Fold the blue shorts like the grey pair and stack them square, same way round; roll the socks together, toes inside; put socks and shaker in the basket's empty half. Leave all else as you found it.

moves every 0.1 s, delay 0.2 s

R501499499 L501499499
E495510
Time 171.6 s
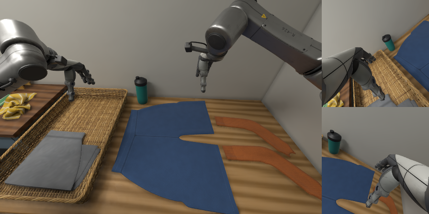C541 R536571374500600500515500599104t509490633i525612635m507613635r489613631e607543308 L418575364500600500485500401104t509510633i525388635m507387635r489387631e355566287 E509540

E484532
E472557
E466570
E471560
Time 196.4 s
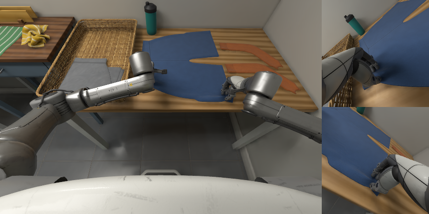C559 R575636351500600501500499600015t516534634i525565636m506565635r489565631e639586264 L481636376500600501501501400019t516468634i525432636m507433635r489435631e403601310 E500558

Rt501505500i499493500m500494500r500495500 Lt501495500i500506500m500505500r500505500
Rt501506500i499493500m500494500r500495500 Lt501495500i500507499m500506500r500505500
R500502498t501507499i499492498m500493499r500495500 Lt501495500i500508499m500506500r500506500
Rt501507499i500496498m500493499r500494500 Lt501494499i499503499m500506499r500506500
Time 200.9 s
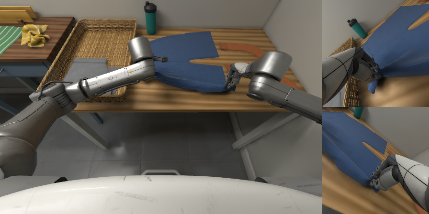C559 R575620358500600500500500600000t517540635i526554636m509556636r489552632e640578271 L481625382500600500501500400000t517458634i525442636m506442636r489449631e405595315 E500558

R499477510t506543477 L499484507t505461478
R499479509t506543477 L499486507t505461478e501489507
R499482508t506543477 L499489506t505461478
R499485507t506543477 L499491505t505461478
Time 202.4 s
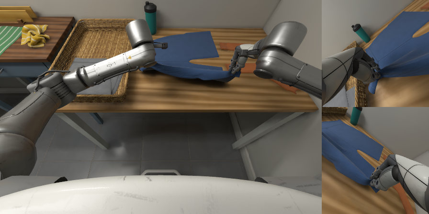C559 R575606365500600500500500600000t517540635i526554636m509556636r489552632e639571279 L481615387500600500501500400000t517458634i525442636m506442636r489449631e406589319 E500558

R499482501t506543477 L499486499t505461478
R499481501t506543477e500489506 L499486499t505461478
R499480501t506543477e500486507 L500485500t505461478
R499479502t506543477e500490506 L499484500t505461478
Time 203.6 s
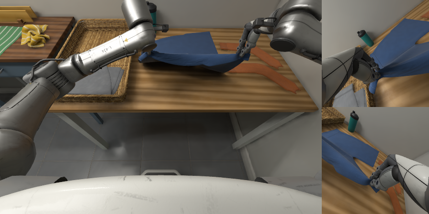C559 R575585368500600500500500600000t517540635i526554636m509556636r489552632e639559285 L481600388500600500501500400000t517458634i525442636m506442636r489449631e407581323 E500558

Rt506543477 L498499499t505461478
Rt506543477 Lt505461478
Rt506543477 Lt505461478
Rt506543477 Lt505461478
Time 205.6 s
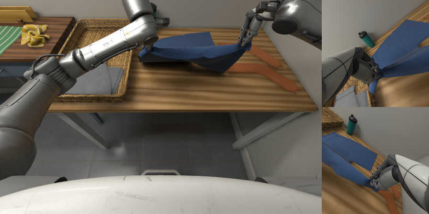C559 R575579377500600500497500600000t517540635i526554636m509556636r489552632e635558291 L481597392500600500502500400000t517458634i525442636m506442636r489449631e409579325 E500558

R501488521501499500500t506543477 L499495510500499500500t505461478
R500489521t506543477 L499495510t505461478
R499490522501499500500t506543477 L499496510501499500500t505461478
R499490523t506543477 L499496510t505461478
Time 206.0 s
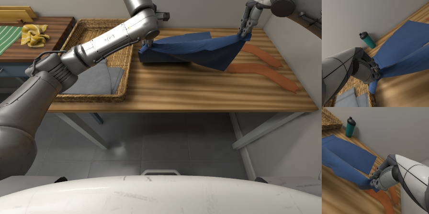C559 R576575386499600500496500600000t517540635i526554636m509556636r489552632e631556297 L481596397500600499503499400000t517458634i525442636m506442636r489449631e411577326 E500558

R499490524t506543477 L499496511t505461478
R498490524t506543477 L498496511t505461478e504492504
R497491524t506543477 L498497511t505461478e504492504
R497493524t506543477 L498497511t505461478
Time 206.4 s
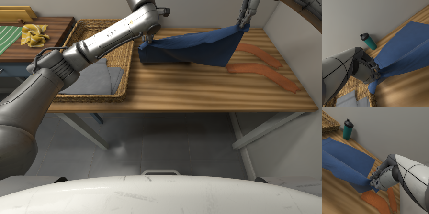C559 R575571397499600500495500600000t517540635i526554636m509556636r489552632e625555304 L481595402500600500504500400000t517458634i525442636m506442636r489449631e413574327 E500558

R498495524t506543477 L499498511t505461478
R498498523t506543477 L499498512t505461478
R498498522t506543477 L499499511t505461478
R499499520t506543477 L498499510t505461478
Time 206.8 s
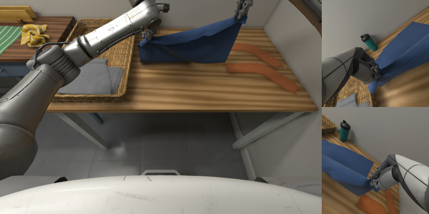C559 R575570407499600500495500600000t517540635i526554636m509556636r489552632e619553311 L481594407500600500504500400000t517458634i525442636m506442636r489449631e415572329 E500558

R498498519t506543477 L498499510t505461478
R498499518t506543477 L498499510t505461478
R498499517t506543477 L499500509t505461478
R498499515t506543477 L499500508t505461478
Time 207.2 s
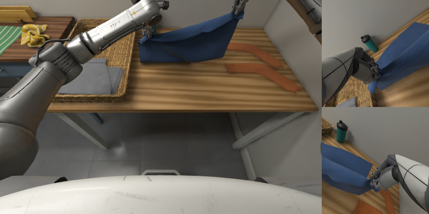C559 R574570416499600500495500600000t517540635i526554636m509556636r489552632e612552316 L481595412500600500504500400000t517458634i525442636m506442636r489449631e417570330 E500558

R499499513t506543477 L499499507t505461478
R499499510t506543477 L498499505t505461478
Rt506543477 L498499502t505461478
Rt506543477m497486493 Lt505461478
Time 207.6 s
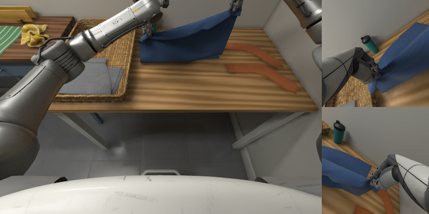C559 R574571422499600500495500600000t517540635i526554636m509556636r489552632e608551320 L481595415500600500504500400000t517458634i525442636m506442636r489449631e419569330 E500558

R499499498t506543477 Lt505461478
Rt506544477 Lt505461478
Rt506544477 L499499499t505461478
R499498499t506544477 Lt505461478
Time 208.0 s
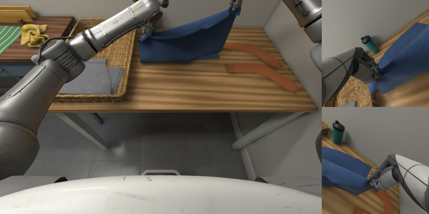C559 R574570423499600501495499600000t517540635i525554636m510556636r489552632e607551320 L481595416500600500504500400000t517458634i525442636m506442636r489449631e419569330 E500558

Rt506544476 Lt505461478
R499498498t506544476 L499499497t505461478
R499498496t506544476 L499499496t505461478 B502500500
R499498495t506544476 L499499496t505461478 B504500500
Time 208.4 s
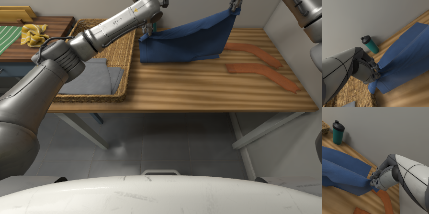C559 R574570423499600501495499600000t517540635i526554636m510556636r489552632e607551320 L481595416500600500504500400000t517458634i525442636m506442636r489449631e419569330 E500558

R500499494t506544476 L500499495t505461478 B505500501
R500500494t506544476 L500499494t505461478 B505500501
R500498492t506544476 L499498492t505461478 B506500501
R499497490t506544476 L500498491t505461478 B508500500
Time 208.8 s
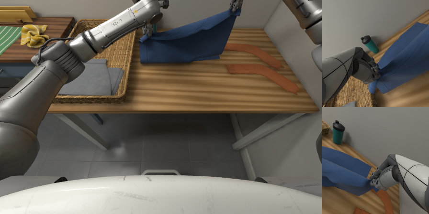C559 R575571421500600501495499600000t517540635i526554636m510556636r489552632e609552319 L481595414500600500504500400000t517458634i525442636m506442636r489449631e419570330 E500558

R500498489t506544476 L500499490t505461478 B509500501
R501500489t506544476 L501500490t505461478 B510500501
R501499488t506544476e506500496 L500499489499501500500t505461478 B510500501
R500498486t506544476e507499495 L500499487t505461478 B511500501
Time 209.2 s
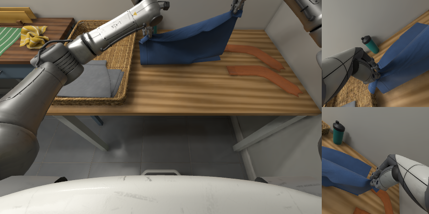C559 R575570417500600501495499600000t517540635i526554636m510556636r489552632e612553317 L481595410500600500504500400000t517458634i525442636m506442636r489449631e417572329 E500558

R500498485499501500500t506544476e506500495 L500499486t505461478 B512500501
R500498485t506544476e506502494 L501499485t505461478 B514500501
R500499485t506544476e507503493 L501499485t505461478 B514500501
R501499484t506544476e508503492 L501499485t505461478 B515500502
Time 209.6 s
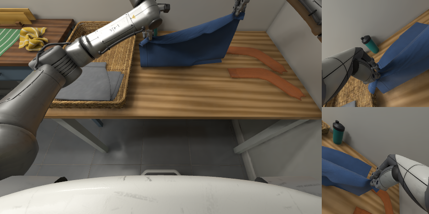C559 R575570412500600500496500600000t517540635i526554636m510556636r489552632e616553314 L482595405500600500503500400000t517458634i525442636m506442636r489449631e415573328 E500558

R501499482t506544476e508503492 L500499484t505461478 B515500502
R501498482t506544476e508502492 L500498483t505461478 B516500501
R501499482t506544476e509501491 L500499483500501500500t505461478 B516500501
R501498482500500500500t506544476 L501499483t505461478e495502498 B517500502
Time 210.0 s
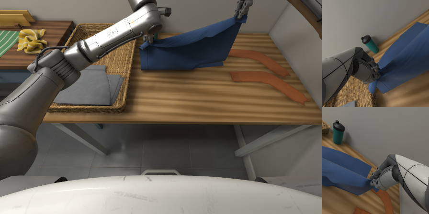C559 R576571405500600500496500600000t517540635i526554636m510556636r489552632e621554309 L483595399500600500503500400000t517458634i525442636m506442636r489449631e413575327 E500558

R501498481t506544476 L501499483t505461478 B517500502
R500499481t506544476 L501499482t505461478 B517500502
R501499481t506544476 L501499481t505461478 B517500501
R501498480t506544476 L501499481t505461478 B518500501
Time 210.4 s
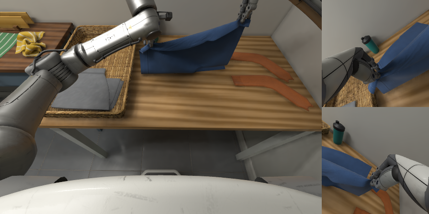C559 R577570398500600501497499600000t517540635i526554636m510556636r489552632e626554304 L484595392500600500503500400000t517458634i525442636m506442636r489449631e411577326 E500558

R501498480499501500500t506544476 L501499482t505461478 B518500502
R501499481t506544476 L501499482t505461478 B518500502
R501499481t506544476 L500499482t505461478 B517500502
R501498481500500500500t506544476 L500499482500501500500t505461478 B517500502
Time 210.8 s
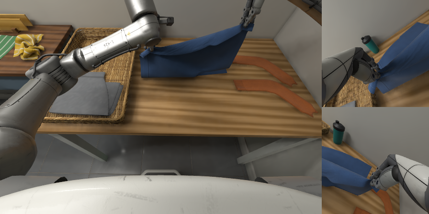C559 R578571390500600500497500600000t517540635i526554636m510556636r489552632e630554299 L485595385500600500503500400000t517458634i525442636m506442636r489449631e410579325 E500558

R501499481t506544476 L501499482t505461478 B517500502
R500498482t506544476 L501499482t505461478 B517500501
R500499482t506544476 L501499483t505461478 B516500501
R501498483t506544476 L500499484t505461478 B515500501
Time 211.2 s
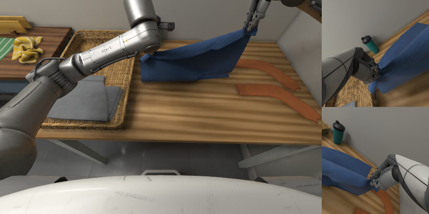C559 R579570383500600501498499600000t517540635i526554636m510556636r489552632e634553294 L485595377500600501502501400000t517458634i525442636m506442636r489449631e409582324 E500558

R501498483500501500500t506544476 L500499484t505461478e498501499 B515500502
R501498483t506544476 L500499485t505461478 B515500502
R500499484t506544476 L500499486499501500500t505461478 B514500501
R500499486t506544476 L501499487t505461478 B513500501
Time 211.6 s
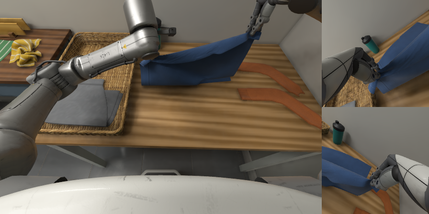C559 R579570376500600501498499600000t517540635i526554636m510556636r489552632e637552289 L486595371500600500502500400000t517458634i525442636m506442636r489449631e409583323 E500558

R500498486t506544476 L500498487t505461478 B512500501
R500498487t506544476 L500499488t505461478 B511500501
R500499488t506544476 L500499489t505461478 B510500501
R500499489t506544476 L500499489t505461478 B509500501
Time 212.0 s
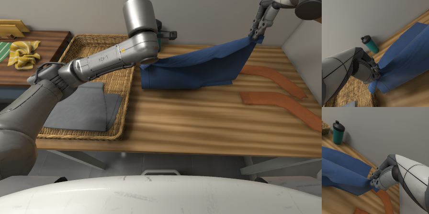C559 R580570370500600501498499600000t517540635i526554636m510556636r489552632e640551285 L486595366500600500501500400000t517458634i525442636m506442636r489449631e409584322 E500558

R500499491t506544476 L500499491t505461478 B508500501
R500499491t506544476 L500499492t505461478 B508500501
R499498492t506544476 L499499493t505461478 B507500501
R499498494t506544476 L499499494t505461478 B505500500
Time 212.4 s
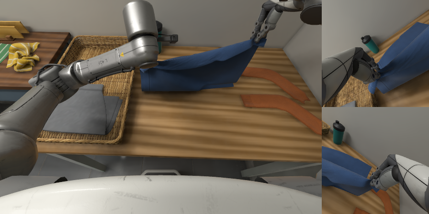C559 R580571367500600501498499600000t517540635i526554636m510556636r489552632e641550282 L487595363500600500501500400000t517458634i525442636m506442636r489449631e409585322 E500558

R499498495t506544476 L499499495t505461478 B503500500
Rt506544476 Lt505461478 B503500500
R499498497t506544476 L499499497t505461478
Rt506544476 Lt505461478
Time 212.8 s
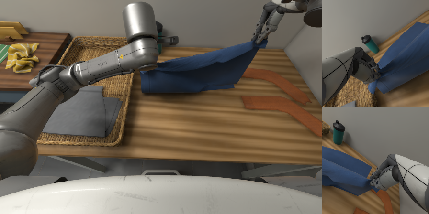C559 R580570365500600501498499600000t517540635i526554636m510556636r489552632e642550280 L487595361500600500501500400000t517458634i525442636m506442636r489449631e409586322 E500558

Rt506544476 Lt505461478
Rt506544476 Lt505461478
Rt506544476 Lt505461478
Rt506544476 Lt505461478
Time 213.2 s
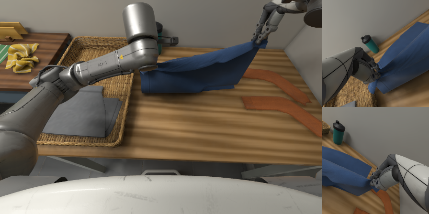C559 R580570365500600500498500600000t517540635i526554636m510556636r489552632e642550280 L487595361500600499501499400000t517458634i525442636m506442636r489449631e409586322 E500558

Rt506544476 L499499499t505461478
Rt506544476 Lt505461478
Rt506544476 Lt505461478
Rt506544476 Lt505461478
Rt506544476 Lt505461478
Rt506544476 Lt505461478
Rt506544476 Lt505461478
Rt506544476 Lt505461478
Rt506544476 Lt505461478
R499499501t506544476 L499499500t505461478
R499500506t506544476 L499500504t505461478e497494502
R499501511499500500500t506544476 L499501507t505461478e494490503
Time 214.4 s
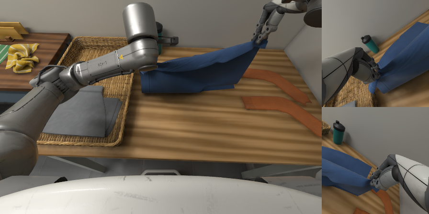C559 R580570365500600500498500600000t517540635i526554636m510556636r489552632e642550281 L487595361500600499501499400000t517458634i525442636m506442636r489449631e409586322 E500558

R499502514t506544476 L498502509t505461478e493488503
R498503516499500500500t506544476 L498502510t505461478e494488503
R499504517t506544476 L499501511t505461478e494489503
R499505517499501499500t506544476 L499503511t505461478e494491502
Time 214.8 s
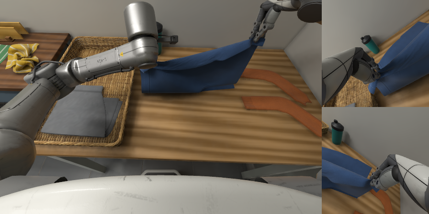C559 R580572371499600499498501600000t517540635i526554636m510556636r489552632e639552285 L487596365500600499501499400000t517458634i525442636m506442636r489449631e407581323 E500558

R499506518t506544476 L498504512t505461478e495490502
R499506520499500500500t506544476 L498504512t505461478e496491502
R499507521499500500500t506544476 L499504513t505461478
R499508521499500500500t506544476 L499505513t505461478
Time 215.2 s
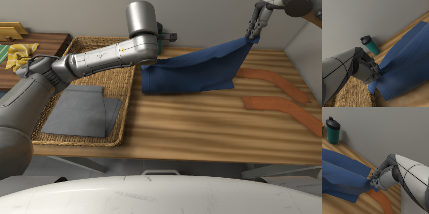C559 R580575379500600497499503600000t517540635i526554636m510556636r489552632e635554292 L487598370500600499501499400000t517458634i525442636m506442636r489449631e405577324 E500558

R498509521498500500500t506544476 L499506513t505461478
R499511521498501499500t506544476 L499507513500500500500t505461478
R499512522498501499500t506544476 L499508514498501500500t505461478
R499514523498500500500t506544476 L499509514497501500500t505461478
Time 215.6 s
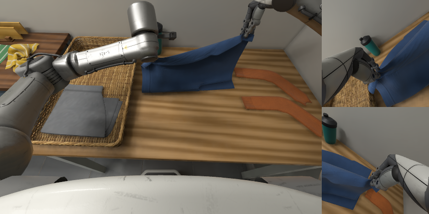C559 R580579389500600493499507600000t517540635i526554636m510556636r489552632e630557299 L487601376500600499501499400000t517458634i525442636m506442636r489449631e406577324 E500558

R499515523497500500500t506544476 L499510514497500499500t505461478
R499516523497500500500t506544476 L499511514497500499500t505461478
R499518522497500500500t506544476 L499512513497500500500t505461478
R499519521497500500500t506544476 L499512513497500500500t505461478
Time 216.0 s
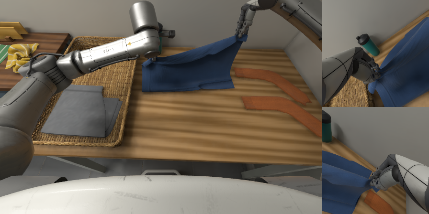C559 R580586399500599488500512599000t517540635i526554636m510556636r489552632e623559306 L487606383500600494500494400000t517458634i525442636m506442636r489449631e407577325 E500558

R499520519497500499500t506544476 L499512511497500500500t505461478
R499520518497500499500t506544476 L499512510496500500500t505461478
R499521517497500500500t506544476 L499512510495500500500t505461478
R500522516497500500500t506544476 L499512510495500500500t505461478
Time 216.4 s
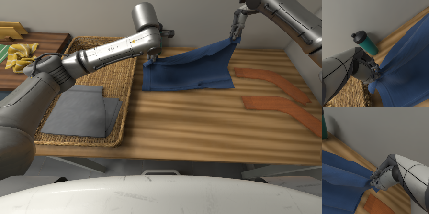C559 R580595407500598482499518598000t517540635i526554636m510556636r489552632e616562312 L487611388500599488500488401000t517458634i525442636m506442636r489449631e410578325 E500558

R499522515497500499500t506544476 L499512509496500499500t505461478
R499522514497500499500t506544476 L499512508496500499500t505461478
R499522512498500500500t506544476 L498512506496500500500t505461478
R499522510498500500500t506544476 L499511505496500500500t505461478
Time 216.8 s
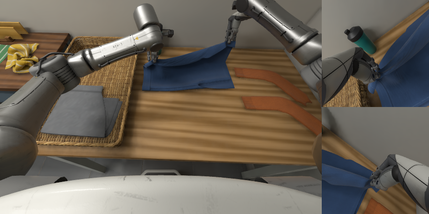C559 R580605414500597477499523597000t517540635i526554636m510556636r489552632e608564317 L487617392500598480500480402000t517458634i525442636m506442636r489449631e413578326 E500558

R499521508497500500500t506544476 L499511504496500500500t505461478
R499519506497500499500t506544476 L499511504496500500500t505461478
R499518505498500499500t506544476 L499510503496500500500t505461478
R499518504498500500500t506544476 L499509502497500500500t505461478
